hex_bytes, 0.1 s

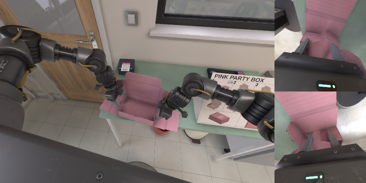R 121 626 314, -30 95 10, -31 0 -95, 48. L -101 599 385, 25 97 -7, 31 -1 95, 71. Base. Camera 1533, 0 80 60, 100 0 0

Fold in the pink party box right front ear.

77580D8417F983F8026718008008008008008005A4800800800
